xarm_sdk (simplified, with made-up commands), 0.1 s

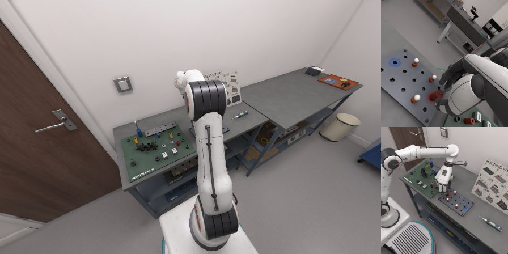R 504 -210 89, 0 1 -100, -98 -21 0, 40, tips 21 36 177, 34 97 178, 9 98 178, -14 57 93, -31 57 83. Base. Head -28 45. Camera 14 117 658, 63 -34 -70, -47 -88 0
arm.set_servo_cartesian([504.4, -210.5, 88.7, 179.8, 0.5, -78.1])
arm.set_gripper_position(252)
arm.move_thumb(21.5, 35.9, 176.5)
arm.move_index(33.6, 97.4, 178.2)
arm.move_middle(9.1, 97.7, 177.6)
arm.move_ring(-14.2, 57.2, 92.7)
arm.move_little(-31.1, 56.7, 82.7)
base.move(0.0, 0.0, 0.0)
head.move(-28.3, 44.6)

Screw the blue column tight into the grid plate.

arm.set_servo_cartesian([504.6, -209.8, 102.2, 179.9, 0.5, -61.9])
arm.set_gripper_position(251)
arm.move_thumb(21.3, 36.2, 176.2)
arm.move_index(33.7, 97.9, 177.8)
arm.move_middle(9.0, 97.8, 177.6)
arm.move_ring(-14.2, 57.0, 93.8)
arm.move_little(-30.1, 55.9, 83.3)
head.move(-28.2, 44.6)
